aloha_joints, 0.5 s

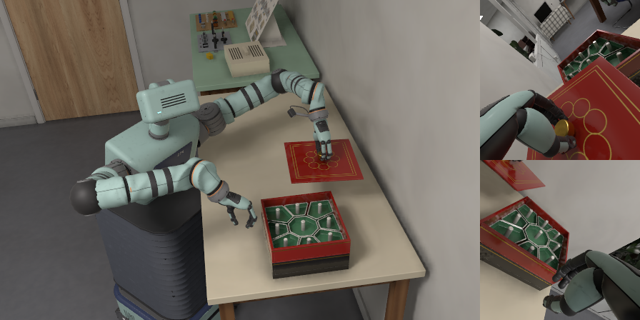R joints 140 75 -99 112 113 -64 59, 567 -123 981, 1 1 -100, 89 46 1, 22, tips 13 22 105, 18 57 105, 3 56 105. L joints 110 88 -67 99 127 -80 30, 594 265 995, -1 0 -100, -84 54 1, 20, tips 12 -22 105, 18 -55 105, 3 -55 106. Torso joints 99. Base. Camera 1264 -902 1924, -54 62 -57, 78 62 -7
[1.920, 1.535, -1.166, 1.723, 2.214, -1.394, 0.517, 0.25, 0.012, -0.022, 0.105, 0.018, -0.055, 0.105, 0.003, -0.055, 0.106, 2.435, 1.304, -1.735, 1.947, 1.967, -1.117, 1.031, 0.28, 0.013, 0.022, 0.105, 0.018, 0.057, 0.105, 0.003, 0.056, 0.105, 0.099, 0.000, 0.000, 0.000]

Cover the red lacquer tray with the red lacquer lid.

[2.031, 1.215, -1.224, 1.625, 2.047, -1.402, 0.780, 0.07, 0.014, -0.043, 0.098, 0.017, -0.042, 0.101, 0.004, -0.047, 0.103, 2.436, 1.408, -1.732, 2.019, 1.990, -1.144, 0.998, 0.27, 0.013, 0.022, 0.105, 0.018, 0.057, 0.105, 0.003, 0.056, 0.105, 0.099, 0.000, 0.000, 0.000]
